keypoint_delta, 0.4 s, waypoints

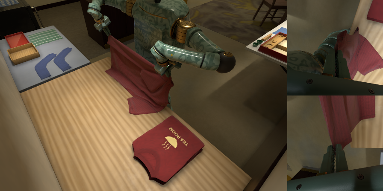R -266 623 1231, 29 92 25, -71 38 -60, 5. L 144 624 750, 31 91 26, -70 40 -59, 4. Base. Camera 949, 0 73 68, 100 0 0

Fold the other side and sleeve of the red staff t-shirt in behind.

R502539501512491511507497506 L503536502507498504513491508 B500500500
